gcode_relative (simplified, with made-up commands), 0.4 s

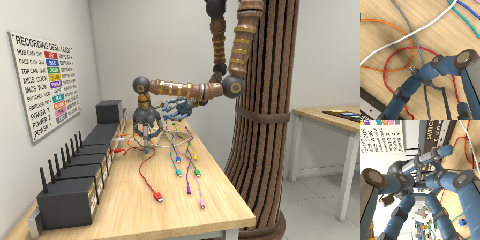R 438 -3 175, 85 50 -16, -46 56 -69, 31, tips 0 -26 179, 25 0 179, 0 25 179, -25 0 179. L 544 109 79, -6 -25 -97, -99 15 3, 5, tips 0 12 163, 115 0 177, 0 -13 162, -116 0 176. Base. Camera 535 1170 436, -14 -96 -25, -99 15 -3

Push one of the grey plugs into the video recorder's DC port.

T2 G91 G1 X5.4 Y7.3 Z-17.1 A8.8 B-3.0 C-13.7 S0.0
